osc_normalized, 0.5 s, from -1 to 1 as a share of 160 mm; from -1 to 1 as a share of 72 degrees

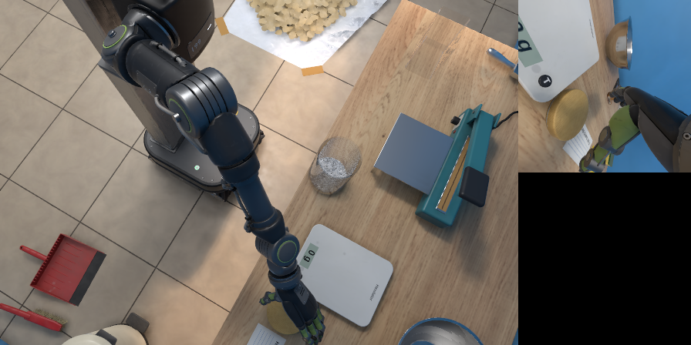R 604 -448 84, -4 -64 -77, 100 -5 -1, 83, tips 16 -17 107, 25 115 100, 7 117 105, -12 117 100, -32 110 81. Camera 502 -416 981, -13 24 -96, 87 49 1

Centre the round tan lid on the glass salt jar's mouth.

[0.004, 0.000, -0.021, 0.004, -0.003, -0.002, -1.00, 0.000, 0.000, 0.000, 0.000, 0.000, 0.000, 0.000, 0.000, 0.000, 0.000, 0.000, 0.000, 0.000, 0.000, 0.000]
